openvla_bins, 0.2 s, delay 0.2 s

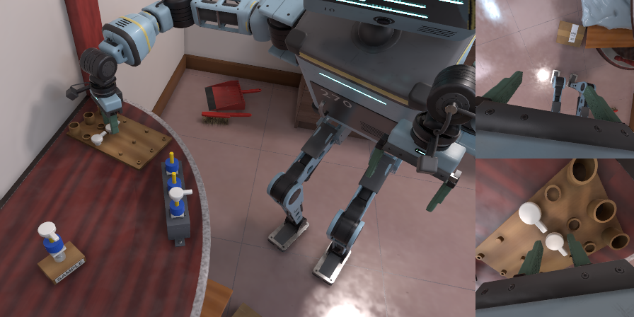R -384 -102 1144, -9 70 71, -61 -60 52, 44. L 305 53 707, -8 71 70, -77 -49 40, 110. Base. Camera 805, 9 -71 -70

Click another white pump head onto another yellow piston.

128 128 128 128 128 128 102 128 128 128 128 128 128 255 128 128 128
